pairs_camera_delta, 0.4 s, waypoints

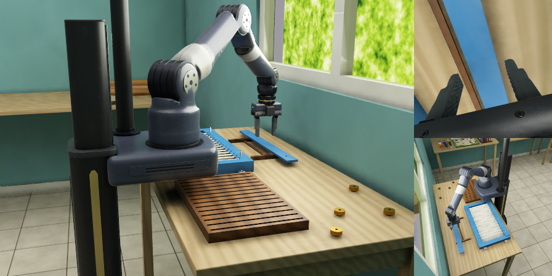R 232 -20 1743, 0 97 25, 96 -6 26, 58. Base. Camera 448, 0 -97 -24

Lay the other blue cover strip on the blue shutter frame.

position x=+0 y=+36 z=+9 rotation rx=-0.1 ry=+0.1 rz=-0.5
